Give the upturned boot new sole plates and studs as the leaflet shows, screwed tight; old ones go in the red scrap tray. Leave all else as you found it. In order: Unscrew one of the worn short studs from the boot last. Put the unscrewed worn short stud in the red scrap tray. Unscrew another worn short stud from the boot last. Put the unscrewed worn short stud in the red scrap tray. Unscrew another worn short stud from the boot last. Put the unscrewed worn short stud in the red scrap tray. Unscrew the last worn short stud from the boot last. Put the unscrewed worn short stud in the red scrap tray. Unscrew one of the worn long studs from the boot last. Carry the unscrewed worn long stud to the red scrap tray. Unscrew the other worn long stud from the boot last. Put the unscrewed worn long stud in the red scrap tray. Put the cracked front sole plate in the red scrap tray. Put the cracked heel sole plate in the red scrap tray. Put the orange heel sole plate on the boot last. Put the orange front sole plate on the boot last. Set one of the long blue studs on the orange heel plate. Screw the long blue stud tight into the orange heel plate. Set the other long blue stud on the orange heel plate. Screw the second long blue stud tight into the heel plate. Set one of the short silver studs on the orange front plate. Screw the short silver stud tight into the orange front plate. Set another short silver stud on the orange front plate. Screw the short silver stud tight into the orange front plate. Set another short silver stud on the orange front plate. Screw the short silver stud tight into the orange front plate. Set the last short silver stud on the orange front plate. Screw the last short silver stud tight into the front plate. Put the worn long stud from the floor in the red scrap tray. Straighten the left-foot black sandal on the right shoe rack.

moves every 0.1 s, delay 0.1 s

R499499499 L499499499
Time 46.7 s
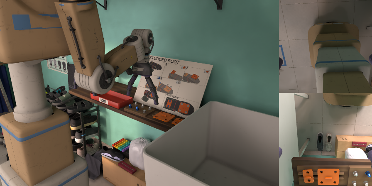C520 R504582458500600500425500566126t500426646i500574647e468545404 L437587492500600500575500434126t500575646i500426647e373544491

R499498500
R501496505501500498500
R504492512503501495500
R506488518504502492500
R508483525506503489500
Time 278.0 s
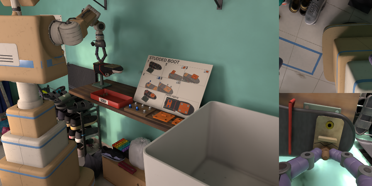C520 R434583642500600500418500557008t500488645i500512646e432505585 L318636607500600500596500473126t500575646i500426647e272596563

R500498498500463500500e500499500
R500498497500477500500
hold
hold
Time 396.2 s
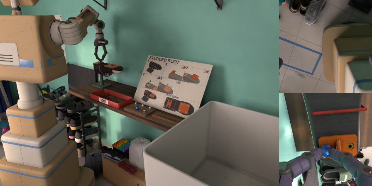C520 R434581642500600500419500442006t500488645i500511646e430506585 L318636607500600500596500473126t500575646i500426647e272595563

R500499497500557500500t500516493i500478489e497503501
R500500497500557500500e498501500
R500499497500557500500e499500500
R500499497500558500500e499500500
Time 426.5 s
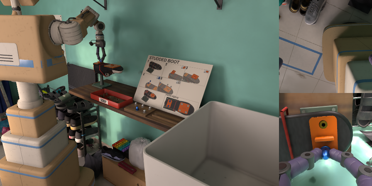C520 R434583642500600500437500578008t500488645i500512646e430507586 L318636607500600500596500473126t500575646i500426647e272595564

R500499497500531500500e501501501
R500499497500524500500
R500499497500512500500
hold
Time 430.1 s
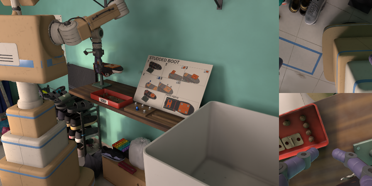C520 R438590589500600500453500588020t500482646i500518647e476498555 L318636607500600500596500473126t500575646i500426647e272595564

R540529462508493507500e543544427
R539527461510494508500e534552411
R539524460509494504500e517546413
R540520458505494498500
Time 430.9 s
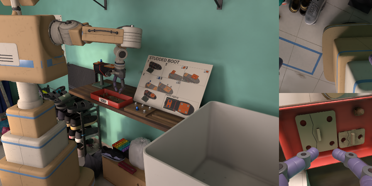C520 R473611553491599514436484575020t500482646i500518647e492529494 L318636607500600500596500473126t500575646i500426647e272595564

R536499452501494493500e478484453 Le500500501
R536497454500494492500e477484460
R533498458499494492500
R529500462498495494500
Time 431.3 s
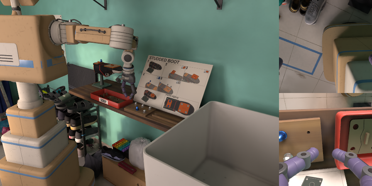C520 R489612533499599515428489569020t500482646i500518647e482525473 L318636607500600500596500473126t500575646i500426647e272595564

R521504472496497497500
R513509483494499499500
R506509492495499500500
R502503497
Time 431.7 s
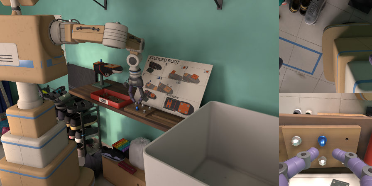C520 R499614520503599510424496565020t500482646i500518647e478523469 L318636607500600500596500473126t500575646i500426647e272595564

hold
hold
hold
hold
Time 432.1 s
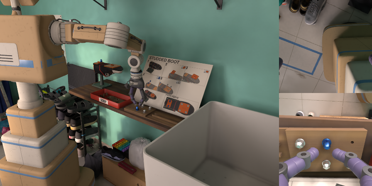C520 R500615520503600508424497565020t500482646i500518647e479523469 L318636607500600500596500473126t500575646i500426647e272595564

hold
R498498501
R498498502
R498498502
hold
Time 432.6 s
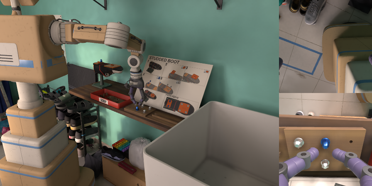C520 R499615520503600508424497565020t500482646i500518647e479523470 L318636607500600500596500473126t500575646i500426647e272595564

hold
hold
R499507499496499501500
R500515500492498503500
R500516501494498502500
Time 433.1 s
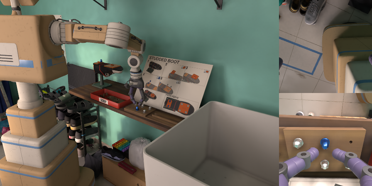C520 R499616520503600506424498565020t500482646i500518647e481523472 L318636607500600500596500473126t500575646i500426647e272595564

R499513500497499501500
R498507499
hold
hold
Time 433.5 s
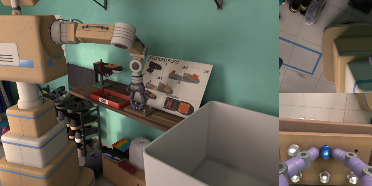C520 R499623521500600500423500563020t500482646i500518647e485524478 L318636607500600500596500473126t500575646i500426647e272595564

hold
Rt500505500i500495500
hold
Rt500505500i500495500
Rt500505500i500495500
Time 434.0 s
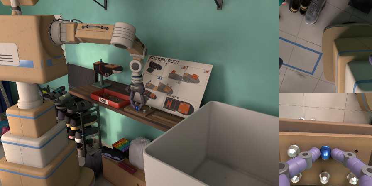C520 R499623521500600500423500563013t500485646i500515647e485524478 L318636607500600500596500473126t500575646i500426647e272595564

Rt500504498i500494497
Rt500512494i500482491
Rt500519490i500472484
Rt500520490i500471484
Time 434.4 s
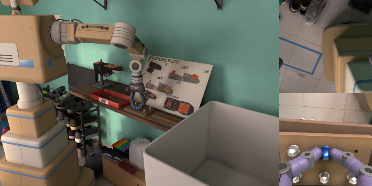C520 R499623521500600500423500563009t500487646i500513646e485524478 L318636607500600500596500473126t500575646i500426647e272595564

R499497499
R499493499
R499488499501500500500
R499482499505500498500e489501483
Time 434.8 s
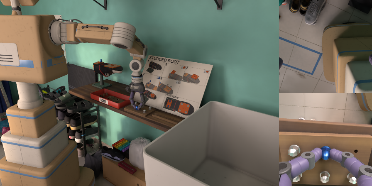C520 R499622520500600500423500563008t500488645i500512646e484523477 L318636607500600500596500473126t500575646i500426647e272595564

R499479498508500497500
R499485499506500497500
hold
hold
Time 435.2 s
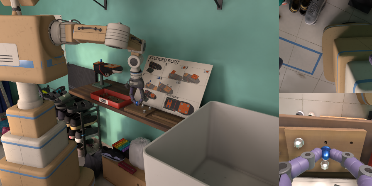C520 R499615520503600508423498563008t500488645i500512646e479523470 L318636607500600500596500473126t500575646i500426647e272595564

hold
R494492504503500500500
R488487511506499499500
R479489523505497500500
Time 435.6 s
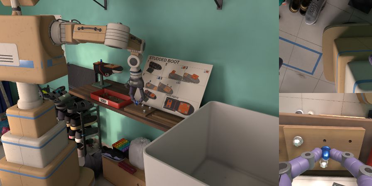C520 R499614521504599510423497563008t500488645i500512646e479523469 L318636607500600500596500473126t500575646i500426647e272595564

R472494534503494503500
R467497542501493505500
R464498546500492505500
R462499547500492504500
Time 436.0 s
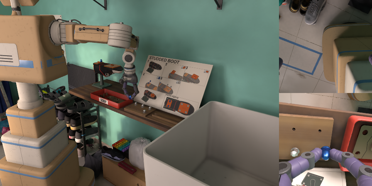C520 R488611535500599515418491557008t500488645i500512646e483523475 L318636607500600500596500473126t500575646i500426647e272595564

R463498545500492504500
R462495544500492504500
R461492544501492505500
R460486543501492504500
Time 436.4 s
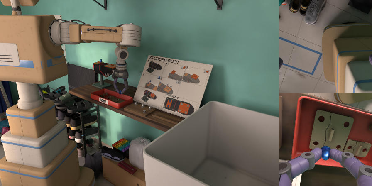C520 R475611553494599514413488548008t500488645i500512646e493526498 L318636607500600500596500473126t500575646i500426647e272595564

R459481542499492501500e503496566
R458477539495492497500e494483582 Le501499501
R459474537492493493500e479468590
R458471536492492491500e466455588 Le503501498
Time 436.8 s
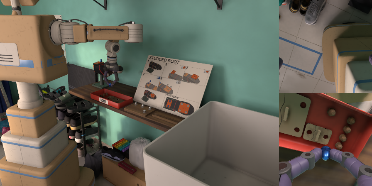C520 R456604573490599510408487537008t500488645i500512646e494523526 L318636607500600500596500473126t500575646i500426647e272595564

R459470534494492492500e455448572
R459470534497492496500e452449553
R460470534499493499500e455462538
R461471534500493500500e460474529
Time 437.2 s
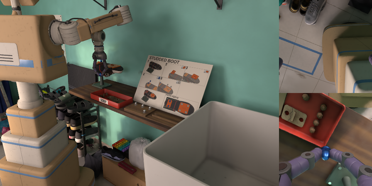C520 R441594586500600500404500529008t500488645i500512646e477503557 L318636607500600500596500473126t500575646i500426647e272595563

R462472535500492501500e459480526
R468475540500492501500e457480522
R477478546500492500500e456484520
R492485551501492500500e461494519
